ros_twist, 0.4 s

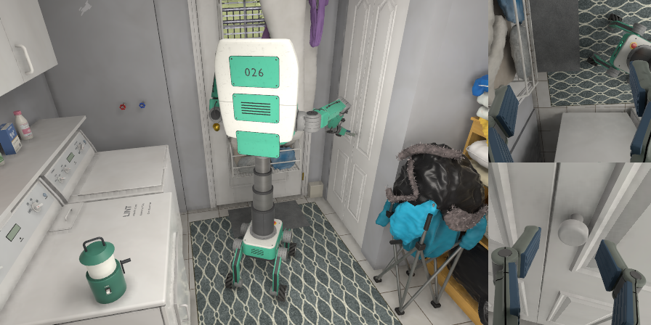R 693 -546 16, 51 -78 -37, -84 -55 0, 55. L 461 61 336, 13 -17 -98, -79 -61 0, 98. Base. Camera -1676 -436 998, 83 28 -48, 30 -95 -4

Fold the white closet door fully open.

right_twist: {linear: {x: 0.031, y: -0.064, z: -0.026}, angular: {x: 0.00, y: 0.00, z: 0.00}}
right_gripper: {position: 0.052}
left_twist: {linear: {x: 0.000, y: 0.000, z: 0.000}, angular: {x: 0.00, y: 0.00, z: 0.00}}
left_gripper: {position: 0.098}
cmd_vel: {linear: {x: 0.000, y: 0.000}, angular: {z: 0.000}}
